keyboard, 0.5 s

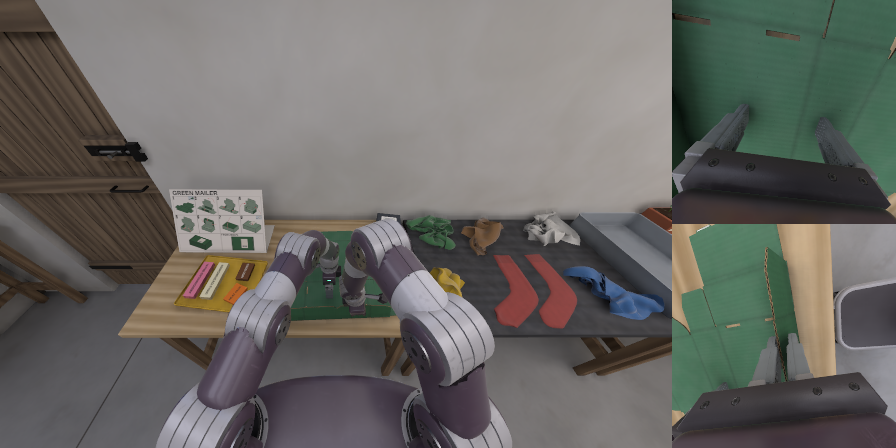R 88 783 386, 21 96 19, 3 19 -98, 15. L -26 832 509, 0 100 0, 0 0 100, 94. Base. Camera 847, 0 69 73, 100 0 0

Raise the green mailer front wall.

R> a1 f3 s14 k8 x14
